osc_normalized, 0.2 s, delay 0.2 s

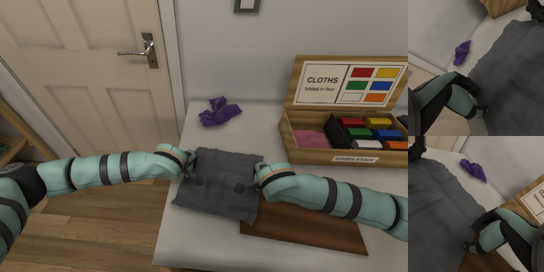R 470 -123 27, 0 0 -100, 100 -10 0, 30, tips 12 18 104, 18 61 105, 3 60 105. L 502 89 22, 0 0 -100, -98 19 0, 30, tips 13 -18 105, 18 -61 105, 4 -61 105. Base. Head 5 38. Camera 159 7 563, 68 7 -73, 9 -100 -1

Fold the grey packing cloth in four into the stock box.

[0.000, 0.005, -0.019, 0.000, 0.000, 0.000, 0.25, 0.000, 0.000, 0.000, 0.000, 0.000, 0.000, 0.000, 0.000, 0.000, -0.001, -0.002, -0.013, 0.000, 0.000, 0.000, 0.25, 0.000, 0.000, 0.000, 0.000, 0.000, 0.000, 0.000, 0.000, 0.000, 0.000, 0.000, 0.000, 0.000, 0.000]
